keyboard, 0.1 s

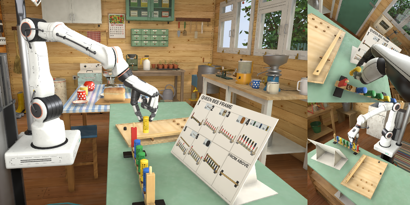R -33 313 1042, 1 100 0, 100 -1 8, 7, tips 22 47 176, 22 88 178, 9 64 89, -14 61 80, -31 59 72. Base. Camera 486, 0 23 97, 100 -1 0

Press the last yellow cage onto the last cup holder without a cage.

> a10 f5 s11 x7
